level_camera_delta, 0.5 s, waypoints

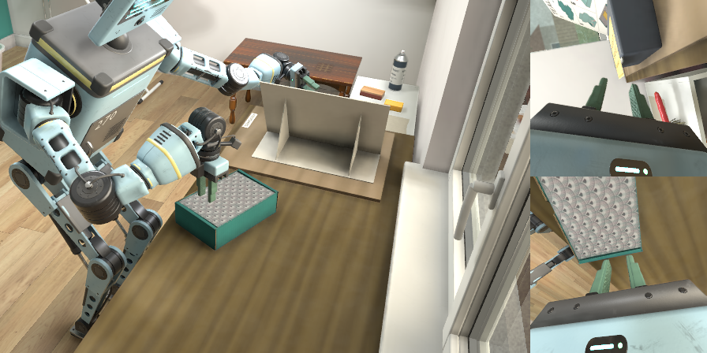R -97 849 1157, 0 100 0, 75 0 -66, 28. L 259 896 1940, 69 22 -68, 11 91 40, 40. Base. Camera 1002, 4 56 83, 100 -7 0

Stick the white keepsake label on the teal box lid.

R500500500 L534508468500500500488 B500500500
